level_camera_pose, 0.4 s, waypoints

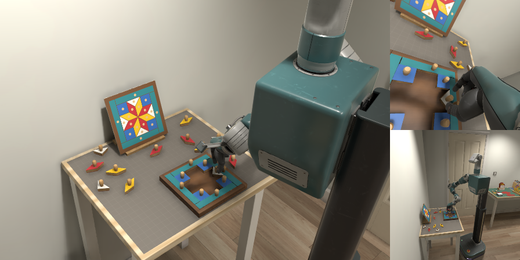R 100 872 966, 0 100 4, -27 -3 96, 15, tips 15 26 124, 15 69 125, 7 43 68, -10 41 60, -21 39 54. Camera 923, 2 61 80, 100 -3 0
R525718492500600504473497596015t500500500i500500500m500500500r500500500l500500500

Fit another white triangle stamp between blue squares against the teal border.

R526713503500600504474497596016m499500503r500500505l501500505
